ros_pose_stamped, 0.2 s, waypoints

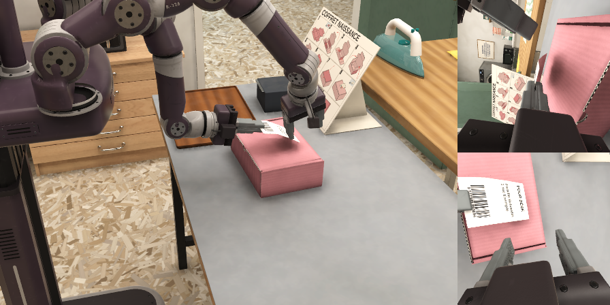R 603 -125 970, 22 39 -89, 96 6 26, 68. L 507 -49 945, 98 6 -21, -21 -2 -98, 0. Base. Camera 147 -1266 1632, 19 83 -52, 97 -23 -2
right_pose: {position: {x: 0.6035, y: -0.1252, z: 0.9704}, orientation: {x: -0.647, y: -0.727, z: -0.224, w: 0.049}}
right_gripper: {position: 0.0681}
left_pose: {position: {x: 0.5069, y: -0.0486, z: 0.9452}, orientation: {x: -0.567, y: 0.532, z: -0.433, w: 0.456}}
left_gripper: {position: 0.0003}
base: {forward: 0.0000, left: 0.0000, turn_left: 0.000}

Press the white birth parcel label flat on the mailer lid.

right_pose: {position: {x: 0.6034, y: -0.1255, z: 0.9704}, orientation: {x: -0.647, y: -0.727, z: -0.224, w: 0.049}}
left_pose: {position: {x: 0.5069, y: -0.0489, z: 0.9452}, orientation: {x: -0.567, y: 0.532, z: -0.433, w: 0.456}}
left_gripper: {position: 0.0000}
